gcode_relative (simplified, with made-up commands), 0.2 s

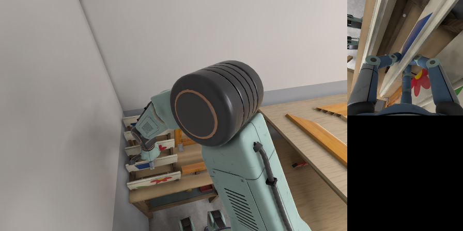R 365 243 99, 0 0 -100, 100 1 0, 9, tips 0 -17 144, 5 9 141, -5 9 141. Base. Head -12 46. Camera 55 194 739, 68 -14 -72, -20 -98 0

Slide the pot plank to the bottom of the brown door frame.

G91 G1 X0.6 Y-2.1 Z18.7 A0.0 B0.0 C0.0 S33.4
